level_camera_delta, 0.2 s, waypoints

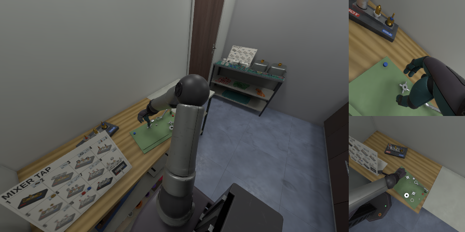R -206 617 587, -1 100 2, -81 -3 59, 53, tips 15 13 125, 24 81 125, 6 81 125, -10 40 66, -22 39 59. Base. Camera 756, 0 68 73, 100 0 0

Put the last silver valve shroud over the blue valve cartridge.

R620520530500499500501m500500500r500500500l500500500 B500500500
